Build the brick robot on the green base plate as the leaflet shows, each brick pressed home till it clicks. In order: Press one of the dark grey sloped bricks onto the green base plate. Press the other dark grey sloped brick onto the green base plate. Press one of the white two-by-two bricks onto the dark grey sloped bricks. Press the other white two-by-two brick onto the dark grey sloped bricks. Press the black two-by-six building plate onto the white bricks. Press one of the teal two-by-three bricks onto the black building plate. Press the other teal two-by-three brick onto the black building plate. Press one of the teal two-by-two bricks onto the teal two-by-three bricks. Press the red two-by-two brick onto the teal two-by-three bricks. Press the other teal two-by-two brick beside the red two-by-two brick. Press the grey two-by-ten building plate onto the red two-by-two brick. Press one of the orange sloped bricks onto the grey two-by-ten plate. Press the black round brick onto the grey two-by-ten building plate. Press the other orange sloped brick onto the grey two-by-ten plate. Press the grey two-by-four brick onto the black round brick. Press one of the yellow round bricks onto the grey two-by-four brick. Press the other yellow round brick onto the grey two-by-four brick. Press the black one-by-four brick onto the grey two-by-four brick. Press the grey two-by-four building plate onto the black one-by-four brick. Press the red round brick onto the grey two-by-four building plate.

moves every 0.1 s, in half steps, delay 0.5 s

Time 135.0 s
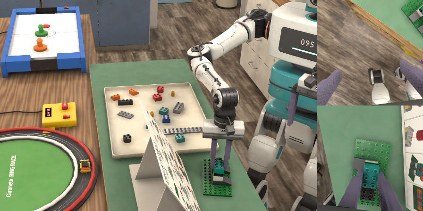C531 R557742561500600500400500508030e542677634 L623698551500600500421500561128e696642534

R500528500
Re499504503
hold
hold
R500512500
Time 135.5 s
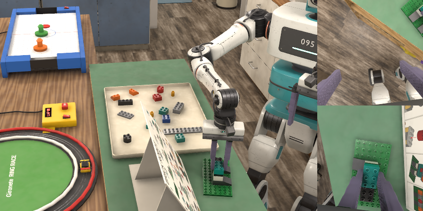C531 R557744561500600500400500508030e542678634 L623698551500600500421500561128e696642534

R500502500500500500511
R500500500
hold
hold
hold
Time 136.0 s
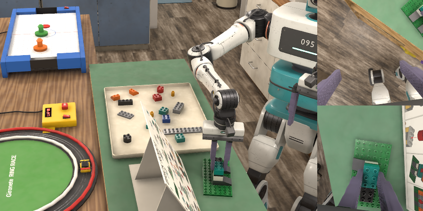C531 R557744561500600500400500508030e542677634 L624698551500600500421500561128e696642534

hold
R500496500
R499474503
R496454509
R485458541
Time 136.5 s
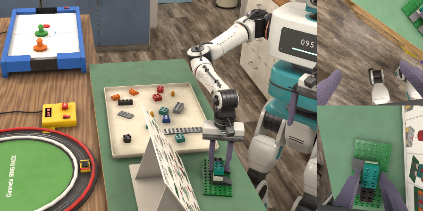C531 R557744561500600500400500508041e542677634 L623698551500600500421500561128e696642534

R472474575502502499505
R464492593502504499500
R464502596e453500593
R461508595502502499500e459498596
R455510594502504499500
R450512592
